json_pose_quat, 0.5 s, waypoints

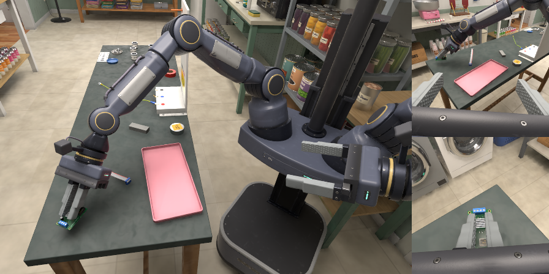R 732 -355 57, 71 18 -68, 26 -97 1, 13. L 460 42 256, 10 -96 -27, -99 -9 -7, 110. Camera 854 73 584, -66 -41 -63, -57 82 7
{"right": {"position": [0.732, -0.355, 0.057], "rotation": [0.047, -0.907, -0.122, -0.400], "gripper": 0.013}, "left": {"position": [0.460, 0.042, 0.256], "rotation": [0.386, 0.574, -0.554, 0.463], "gripper": 0.110}}

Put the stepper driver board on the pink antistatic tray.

{"right": {"position": [0.709, -0.308, 0.061], "rotation": [0.169, -0.841, -0.375, -0.351], "gripper": 0.000}, "left": {"position": [0.505, -0.040, 0.200], "rotation": [0.375, 0.585, -0.577, 0.429], "gripper": 0.028}}
